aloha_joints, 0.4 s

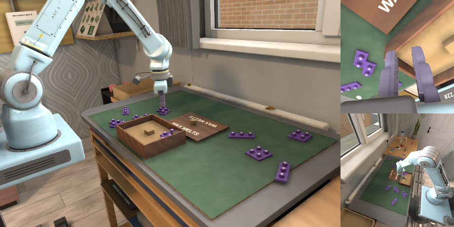R joints -9 36 -32 117 21 41 -21, 493 -111 111, 0 0 -100, -56 -83 0, 17. Torso joints 509. Base. Camera 17 -918 431, 49 79 -37, 83 -55 -8
[-0.163, 0.630, -0.550, 2.043, 0.372, 0.718, -0.359, 0.24, 0.509, 0.000, 0.000, 0.000]

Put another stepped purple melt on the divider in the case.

[-0.327, 0.708, -0.528, 1.918, 0.351, 0.775, -0.296, 0.24, 0.509, 0.000, 0.000, 0.000]
